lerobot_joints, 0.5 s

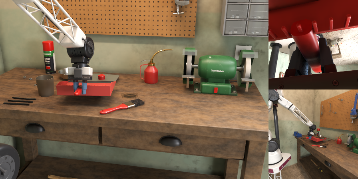R joints -34 -25 51 102 -7 71 -14, 451 268 96, -21 -29 -93, 79 -61 1, 22. Camera -22 -847 551, 52 78 -35, 83 -56 0
{"j1.pos": -34.4, "j2.pos": -24.5, "j3.pos": 51.4, "j4.pos": 102.4, "j5.pos": -7.1, "j6.pos": 70.7, "j7.pos": -14.2, "grip.pos": 23}

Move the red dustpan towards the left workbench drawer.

{"j1.pos": -38.2, "j2.pos": -24.0, "j3.pos": 52.5, "j4.pos": 103.2, "j5.pos": -2.2, "j6.pos": 68.6, "j7.pos": -5.6, "grip.pos": 1}
